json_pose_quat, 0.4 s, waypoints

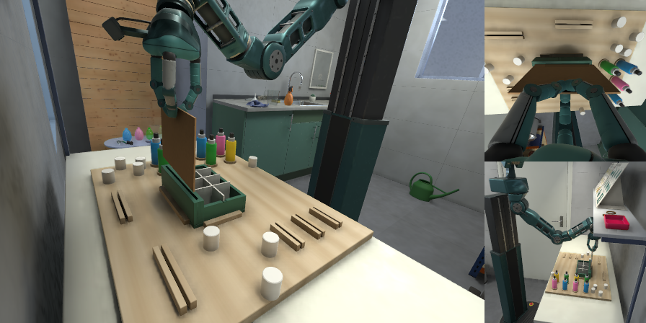R 542 274 1088, 4 -7 -100, -17 -98 6, 0, tips 0 -6 151, 5 3 152, -9 5 151. Base. Camera 536 728 1158, -27 -89 -35, -96 27 8
{"arm": {"position": [0.542, 0.274, 1.088], "rotation": [0.032, 0.996, -0.085, 0.021], "gripper": 0.000, "thumb": [0.000, -0.006, 0.151], "index": [0.005, 0.003, 0.152], "middle": [-0.009, 0.005, 0.151]}, "base": [0.000, 0.000, 0.000]}

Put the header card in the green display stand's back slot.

{"arm": {"position": [0.541, 0.270, 1.036], "rotation": [0.008, 0.996, -0.087, 0.001], "gripper": 0.055, "thumb": [0.000, 0.028, 0.122], "index": [-0.036, -0.021, 0.102], "middle": [0.033, -0.019, 0.105]}}
